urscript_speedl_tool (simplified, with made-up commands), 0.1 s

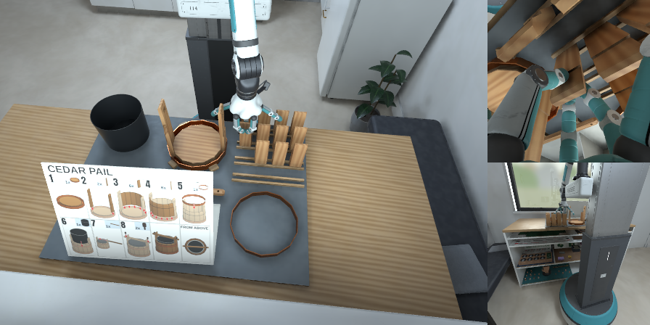R 17 752 651, 0 100 0, -9 0 -100, 11, tips 0 -14 147, 113 -37 129, 8 11 148, -7 10 148, -112 -36 129. Base. Camera 1704, 1 83 56, 100 -2 0

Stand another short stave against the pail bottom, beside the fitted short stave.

speedl(in_tool([0.000, 0.000, 0.000, 0.00, 0.00, 0.00]), a=5)
rq_move(255)
set_thumb([0.000, 0.047, -0.026])
set_index([-0.013, 0.005, 0.019])
set_middle([-0.023, -0.025, -0.025])
set_ring([0.031, -0.041, -0.028])
set_little([0.017, 0.000, 0.002])
set_base([0.000, 0.000, 0.00])
